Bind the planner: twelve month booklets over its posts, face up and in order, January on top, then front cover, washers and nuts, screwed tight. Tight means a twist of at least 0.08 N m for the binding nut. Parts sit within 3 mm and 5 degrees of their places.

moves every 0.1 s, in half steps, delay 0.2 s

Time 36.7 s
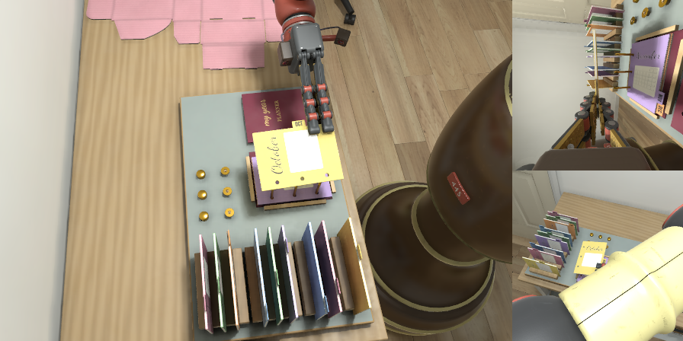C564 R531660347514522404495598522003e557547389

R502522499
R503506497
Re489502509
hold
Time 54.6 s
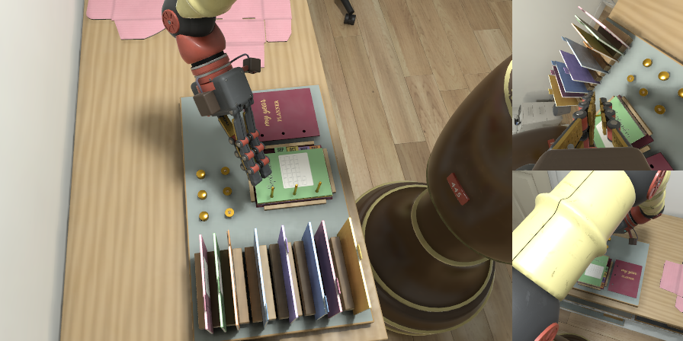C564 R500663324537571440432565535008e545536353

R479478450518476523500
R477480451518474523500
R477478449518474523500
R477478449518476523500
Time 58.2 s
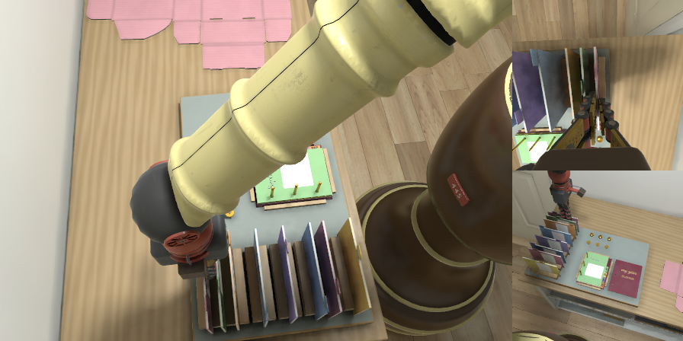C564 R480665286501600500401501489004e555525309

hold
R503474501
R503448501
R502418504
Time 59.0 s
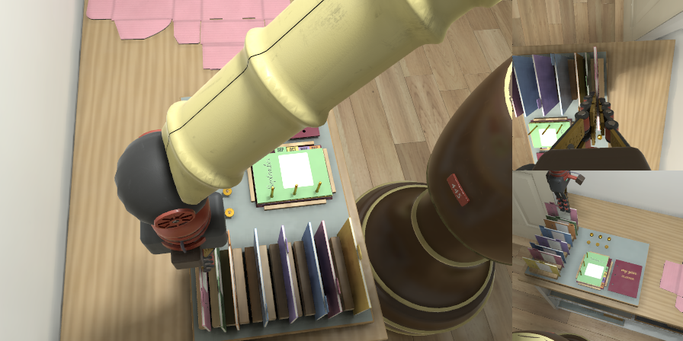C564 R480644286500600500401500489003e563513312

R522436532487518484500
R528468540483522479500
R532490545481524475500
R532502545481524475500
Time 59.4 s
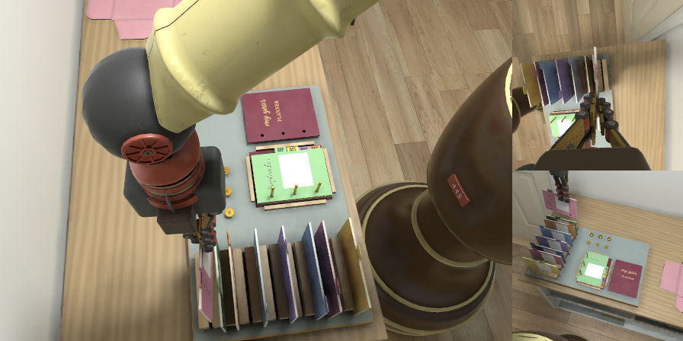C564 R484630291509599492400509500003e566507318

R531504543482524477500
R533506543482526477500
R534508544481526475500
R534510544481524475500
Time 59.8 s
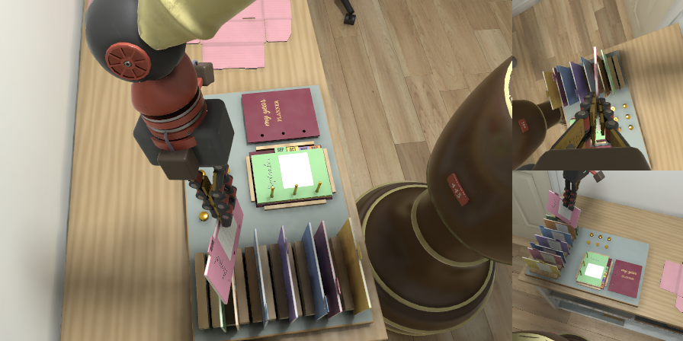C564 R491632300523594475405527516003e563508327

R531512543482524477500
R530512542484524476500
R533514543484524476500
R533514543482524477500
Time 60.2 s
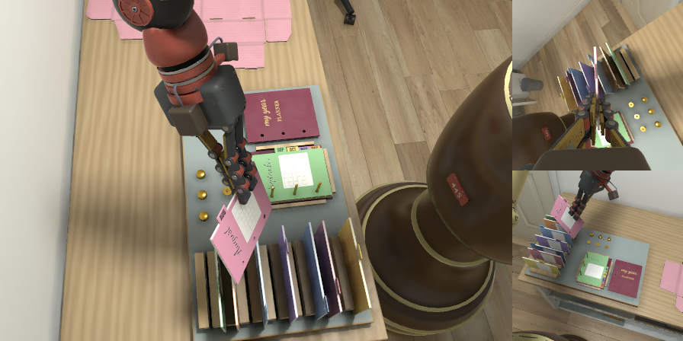C564 R497635309533584457416546528003e559512337

R532514541482524477500
R532518541482524477500
R532520541482526477500
R532520541482526477500
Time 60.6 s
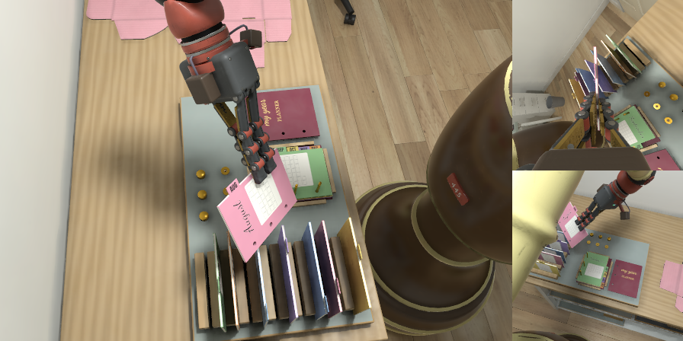C564 R503638317536573442429562534003e557516346

R532520541482524477500
R531522539484524476500
R531524539484524476500
R533526538482524477500
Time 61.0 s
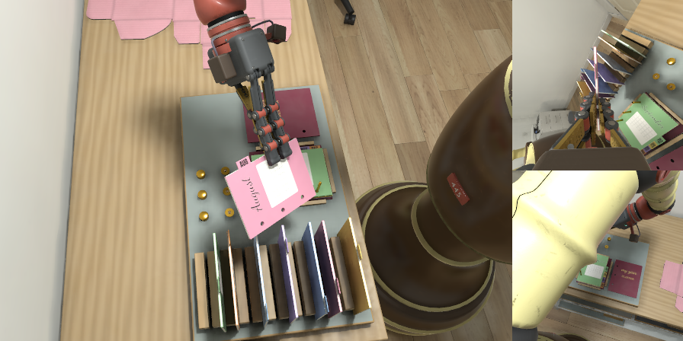C564 R509643326535558426448577536003e554523358

R532528541483524479500
R530528542483524479500
R532530541482524477500
R531532539482524477500
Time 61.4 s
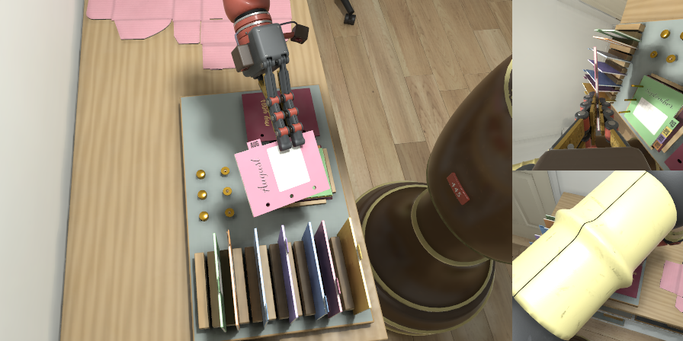C564 R516650337527540412471590532003e553536374

R529534538483524479500
R529540538484524478500
R526548532486520482500
R517548519491512489500
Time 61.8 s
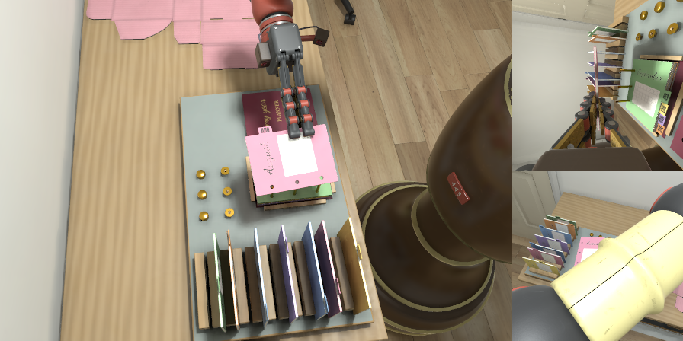C564 R523658345516524404492597523003e554549387

R507542506
R504524498
R503506497
hold
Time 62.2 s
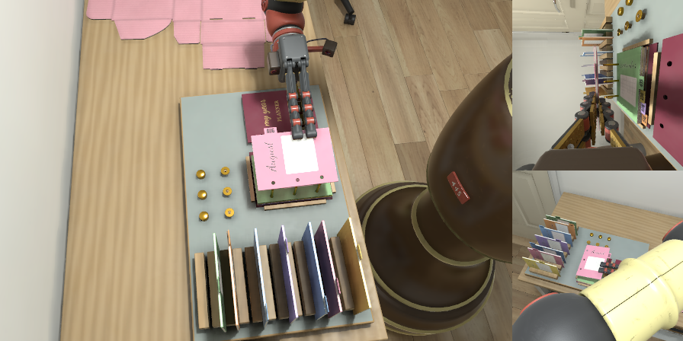C564 R524667348512518402499598518003e554558392

hold
hold
hold
R503496497
hold
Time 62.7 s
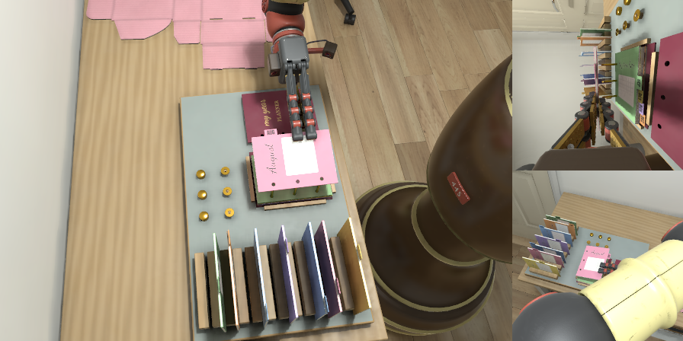C564 R525668348512519403498598519003e554559392

R503496497
hold
hold
R502504499
R501512497500502500500
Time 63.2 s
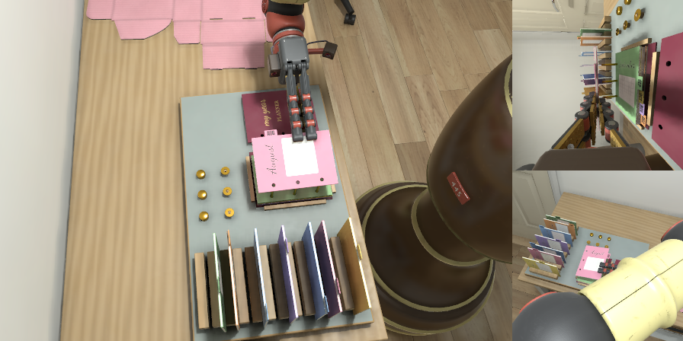C564 R525667348512519403498598519003e554558391

R503516497
R504516498
R504514498
R504514498
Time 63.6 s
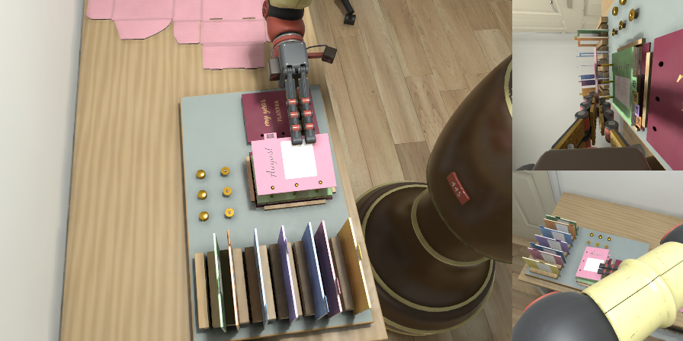C564 R525671348511519402499598519003e553562392

hold
R502500499
hold
hold
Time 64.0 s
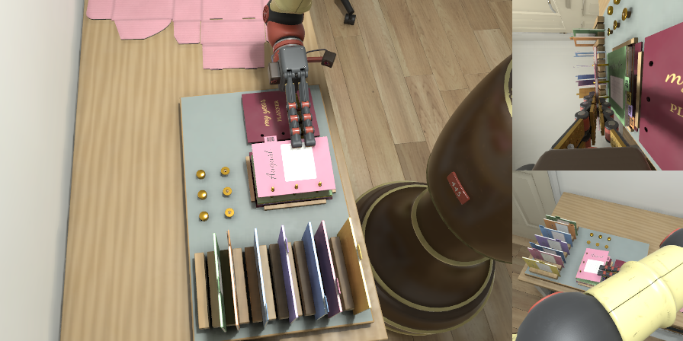C564 R525674348511519402499598519003e553564392

R502506499
R502518499
R502524499
R504522498503500501510
R502514499503500501503
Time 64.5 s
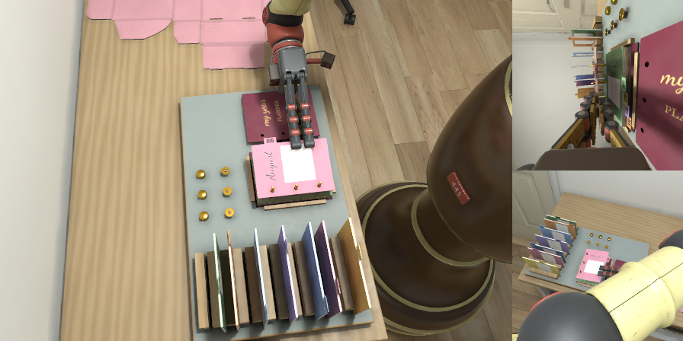C564 R525677348511519402499598519003e552568393

R504504498
R504500498
hold
hold
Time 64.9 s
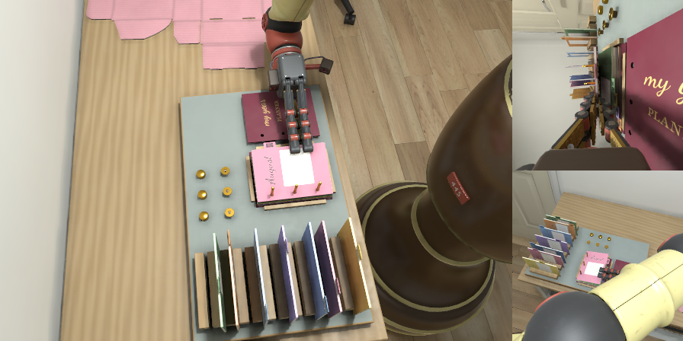C564 R525680348511520403499598520008e552569393

hold
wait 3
R500492515
R497488529
R497480534502496504500
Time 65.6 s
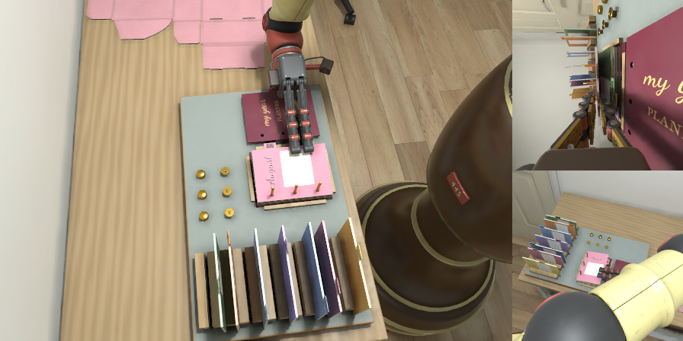C564 R525680349511520403499598520008e552569393

R498472522505492507500
R500466494512486514500
R504468464517478519500
R507468449518474523500
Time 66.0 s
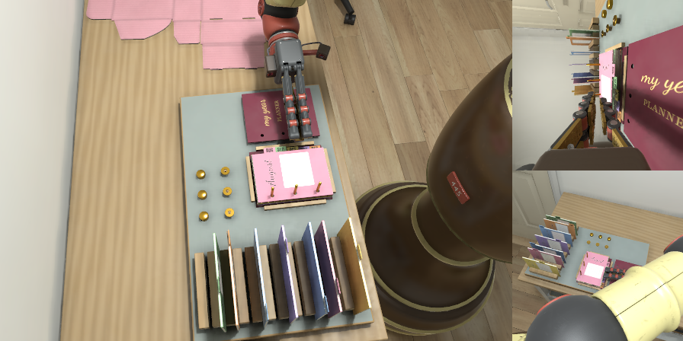C564 R524675353515525404492597524008e553563393

R505468450518474523500
R504468453518474523500
R506470452518472523500
R506472452519472525500
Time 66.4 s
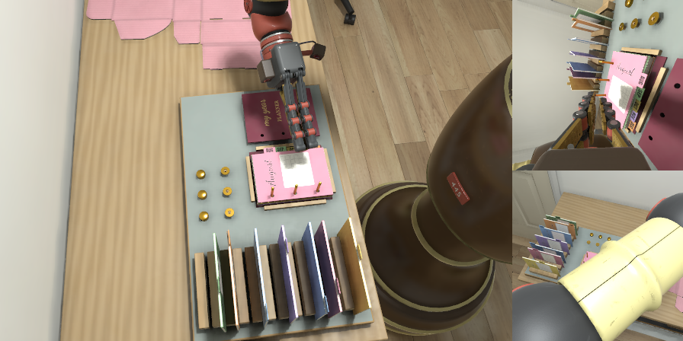C564 R524669342527541413471590533008e551548380

R506472452519474525500
R504472453518474523500
R504474453518474523500
R503474451518474523500
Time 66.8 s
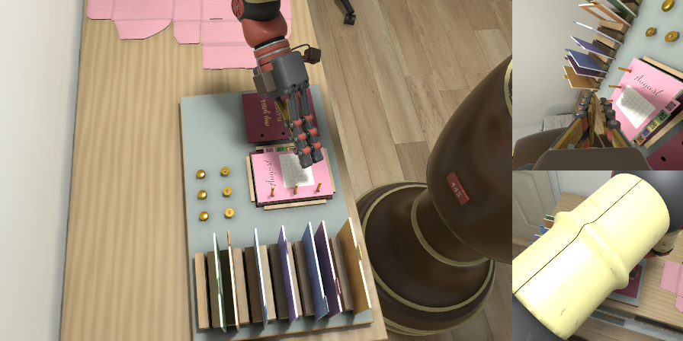C564 R525663332535558426448577537008e553533365

R505474450518474523500
R503476451518474523500
R504478453518474523500
R504478453518474523500
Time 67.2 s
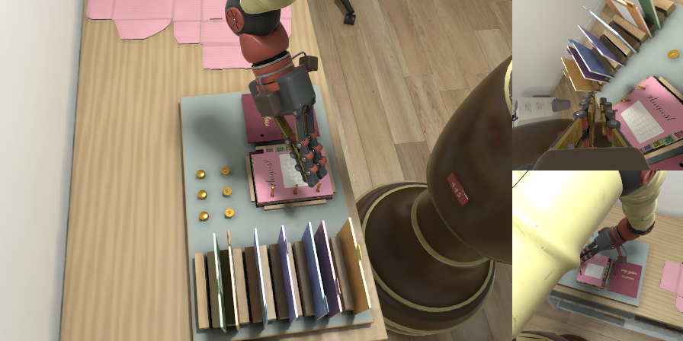C564 R526659322536573443429562534008e558520351

R504480453519476525500
R503480451519476525500
R503480451518474523500
R502482454518474523500
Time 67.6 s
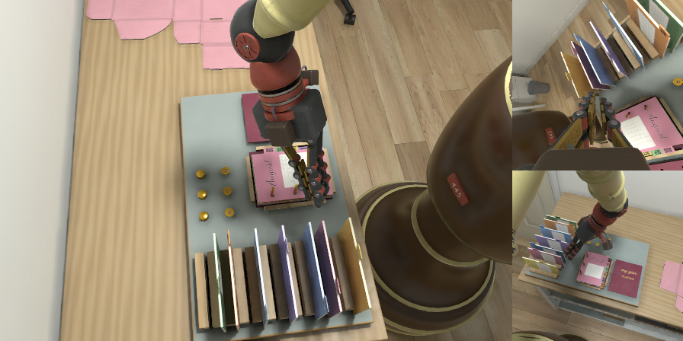C564 R526655311531586461414543527008e567510337

R502484454516474524500
R504484453516474524500
R504484453518474523500
R502486452518474523500
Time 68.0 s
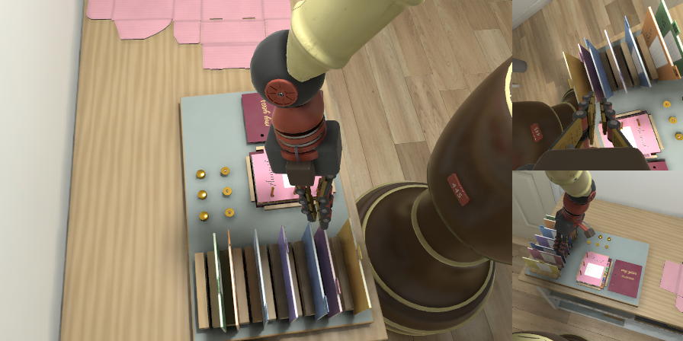C564 R526652301522595478404525513008e575503326

R502488454516476524500
R503492455516476524500
R503498460516478522500
R502518473510486513500
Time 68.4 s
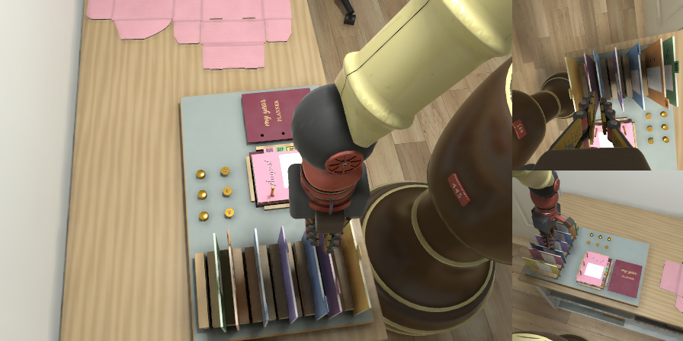C564 R526651292509599493400509498008e582500318

R500532489505494507500
R501526502501498502500
hold
hold
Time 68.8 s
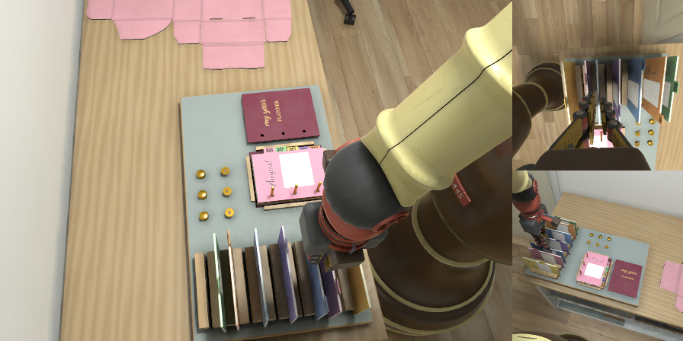C564 R526656287501600501401501489008e583502311

hold
hold
hold
R499498503
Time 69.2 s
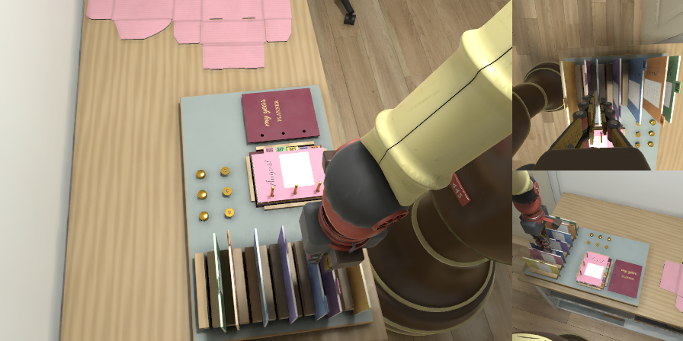C564 R527656287501600500401501489008e583501311

R498498505
hold
hold
hold
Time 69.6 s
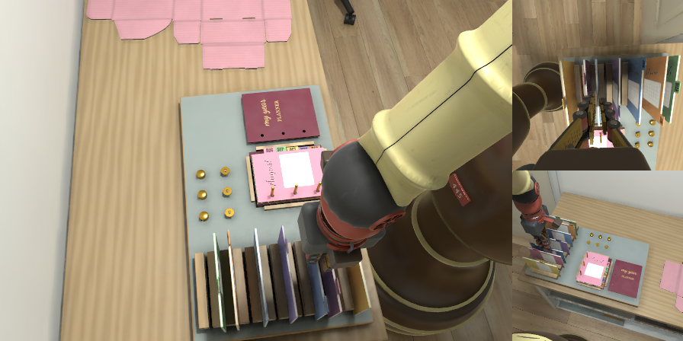C564 R526656287501600500401501489008e583502312

R503512501
R501530502
R501538502
R502534504500500500492
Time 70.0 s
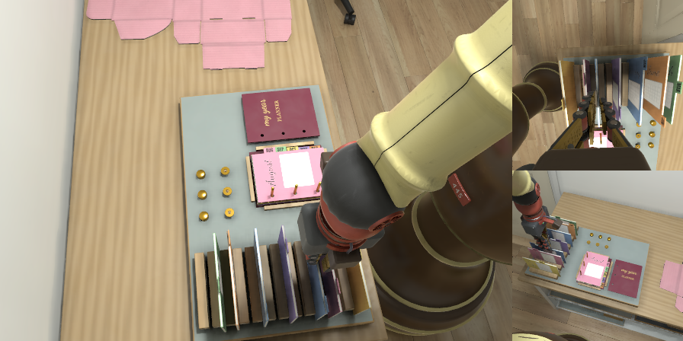C564 R526659287501600500401501489008e581504311

R502520504
R501506502
hold
hold
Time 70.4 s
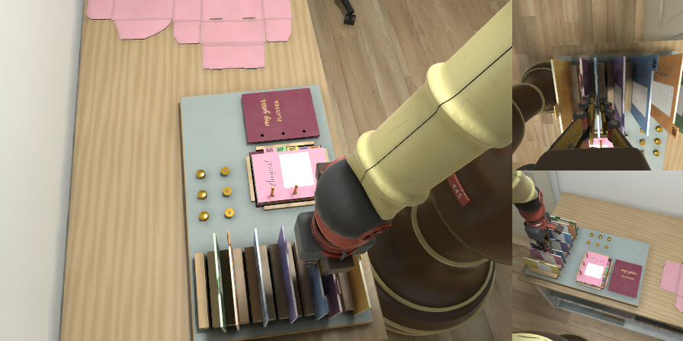C564 R526665287501600500401501489007e578507309

hold
hold
hold
R502474504
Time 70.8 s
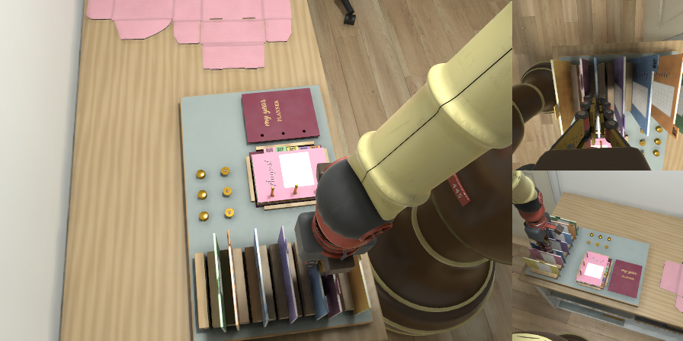C564 R526665287501600500401501489003e578507309

R502448504
R503420501
R503406503
R502394504499500498500
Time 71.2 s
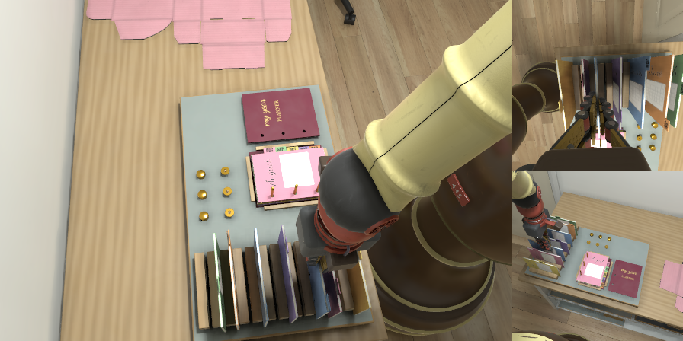C564 R526656287500600500401500489003e583501312

R499396509498504494500
R500420522493512488500
R499452533486520482500
R495480541482522477500
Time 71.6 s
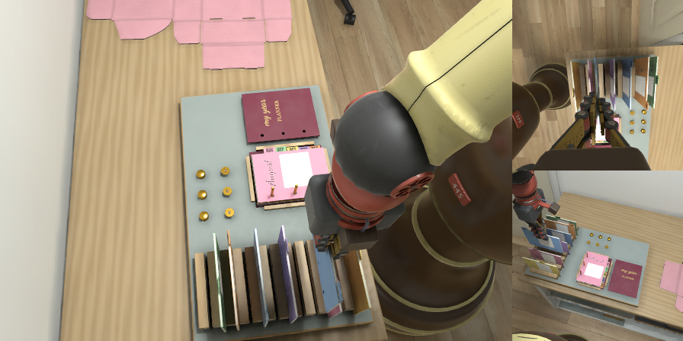C564 R526635289504600497400503493003e593492318

R496496543481524475500
R498504542484524476500
R500504541484524478500
R500506541483524479500
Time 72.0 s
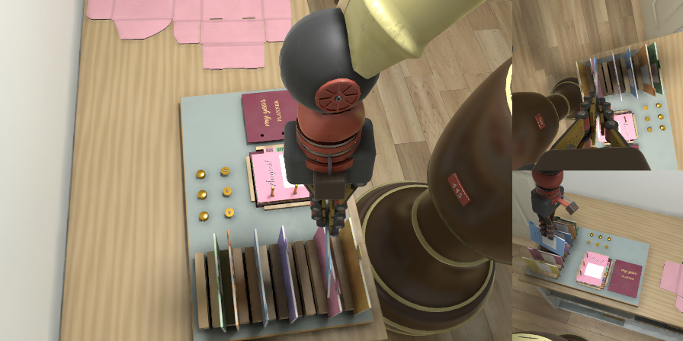C564 R525633296517597484402519507003e589493323

R500506541482526477500
R501508543482524477500
R498510542483524479500
R498512542483524479500
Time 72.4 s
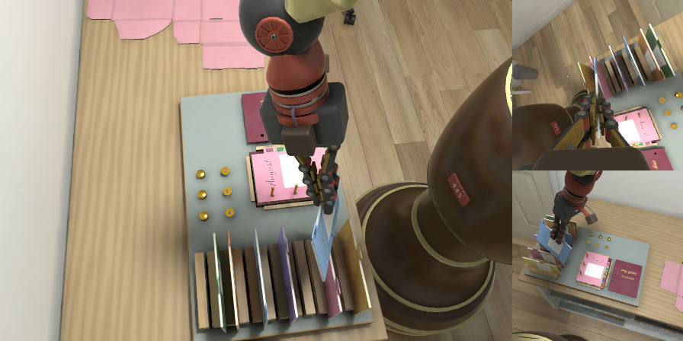C564 R525635306530589465411539523003e578498333

R497512540482524477500
R499514539484524476500
R499516539484524478500
R499516539483526479500
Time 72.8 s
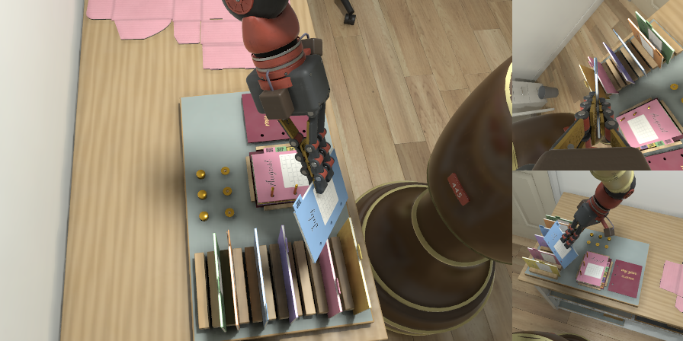C564 R524639315536577448424557532003e569506343

R499516539482526477500
R499518539482524477500
R498520538483524479500
R498520538483524479500
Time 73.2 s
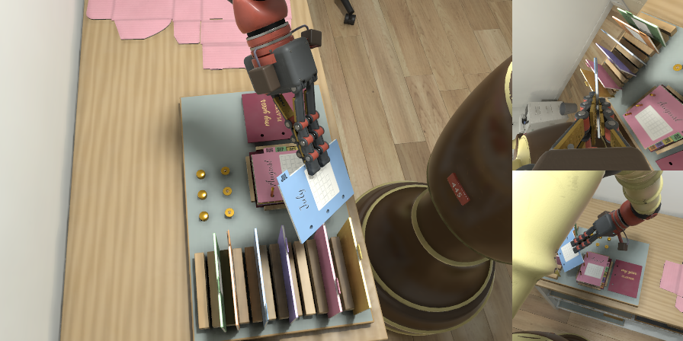C564 R523643324536563431441573536003e561516355

R500522537483524479500
R498524538484524478500
R498524538484526476500
R498524538482526477500
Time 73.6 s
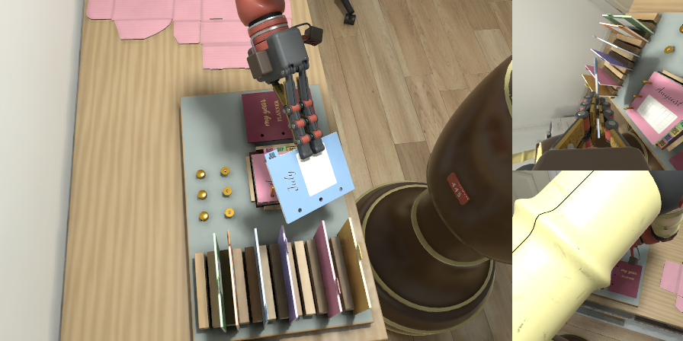C564 R522648332532547418461585534003e556528368

R498528538483524479500
R498528538483524479500
R498530538483524479500
R499538535485524480500
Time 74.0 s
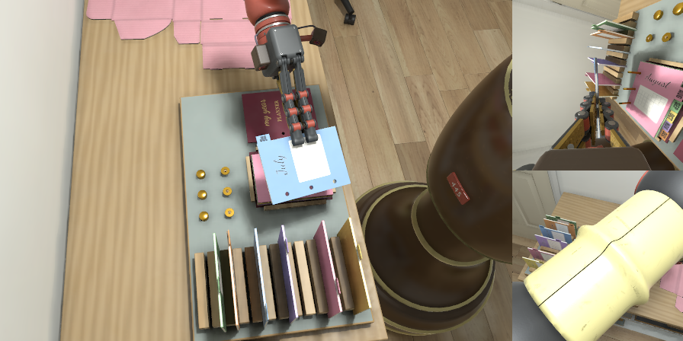C564 R521654340524533409480594529003e554538377

R498546531486522482500
R499548518491514489500
R502542506
R503522497
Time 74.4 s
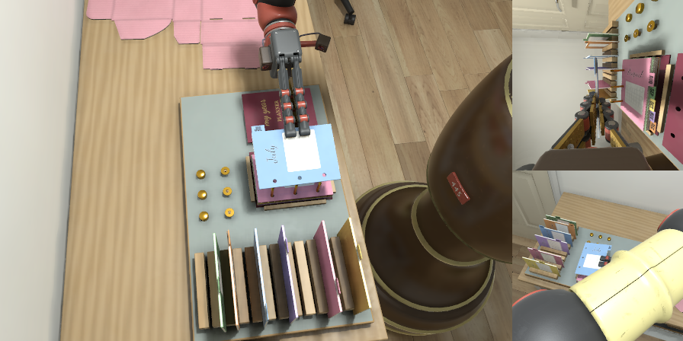C564 R520664348511519402498598519003e553557390

R503504497e487508505
Re487502505
hold
hold
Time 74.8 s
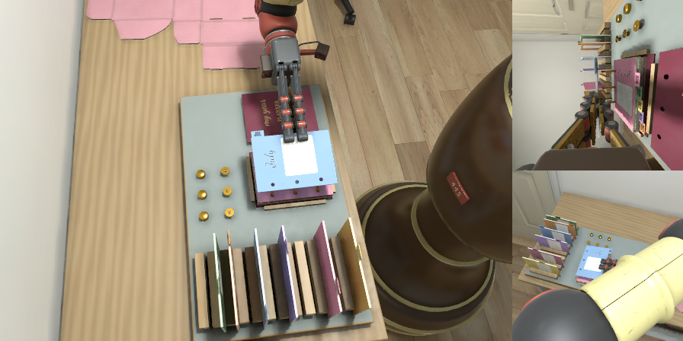C564 R520667347511519402498598519003e552559391

hold
hold
R503496497
R505496496
hold
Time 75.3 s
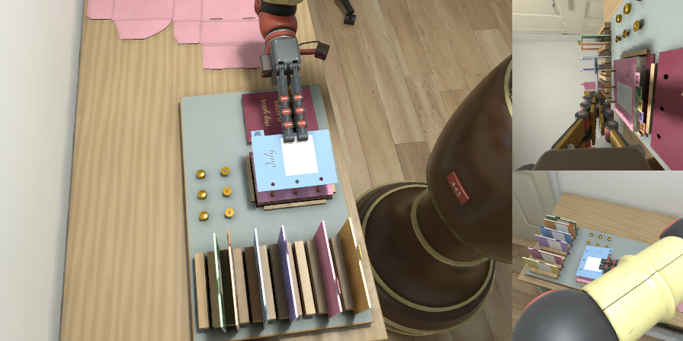C564 R520668347511519402498598519003e552559391

hold
hold
R502504499
R501512497
R503516497
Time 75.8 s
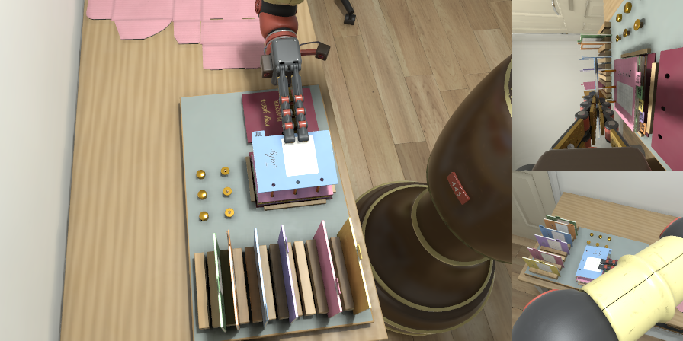C564 R521668347511519403498598519003e552559391

R503514497
R504514498
R504514498
R501508497
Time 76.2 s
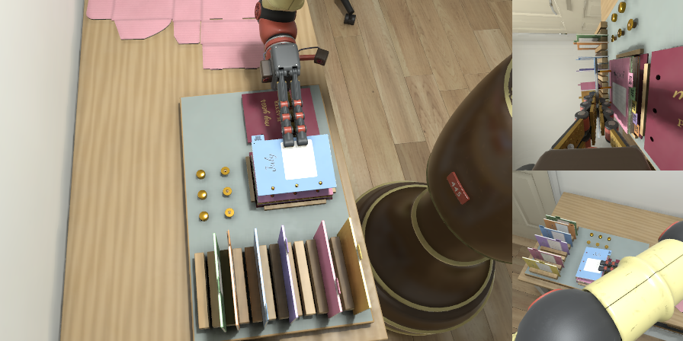C564 R521672347511519402498598519003e551563391

hold
hold
hold
R504506498
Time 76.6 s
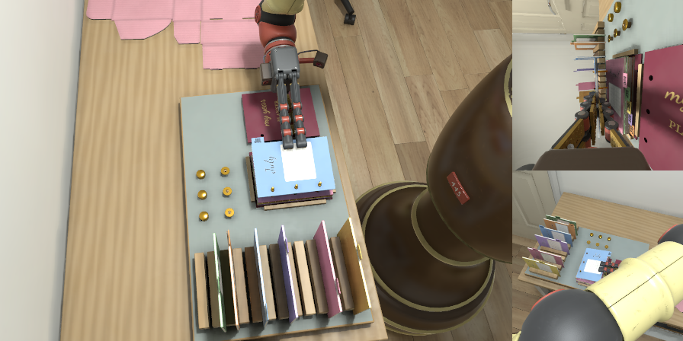C564 R521673347511519402498598519003e551564391

R504514498
R504520498
R502518499502500499510
R501512497503500501503
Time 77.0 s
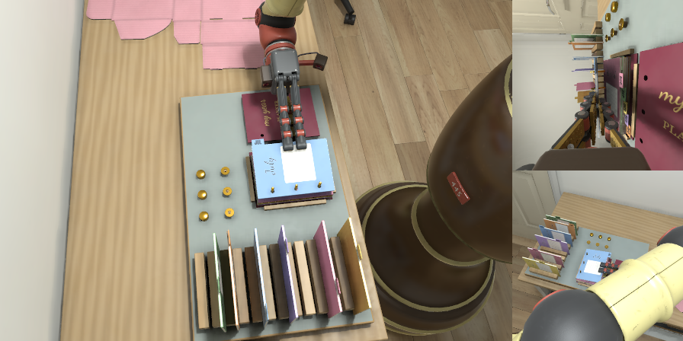C564 R521677347511519402498598519003e550567392

R501504497
R504498498500500500500
hold
hold
